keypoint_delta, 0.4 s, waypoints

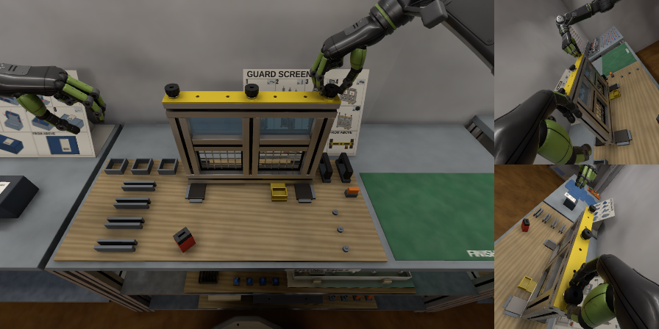R 191 271 465, 1 100 0, -99 1 13, 25, tips 13 26 124, 23 66 125, 6 66 125, -10 43 56, -22 42 51. L -321 283 362, 32 94 12, -88 34 -32, 43, tips 15 -18 125, 24 -76 125, 6 -75 125, -10 -41 66, -22 -39 60. Base. Head 0 49. Camera 625, 0 75 66, 100 0 0

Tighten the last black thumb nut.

R501500499472500481525500517t503514497i499495499m500494498r500501500l501499500 L500500500496501498504498501t500500500m500500500r500500499l500500500 B500500500
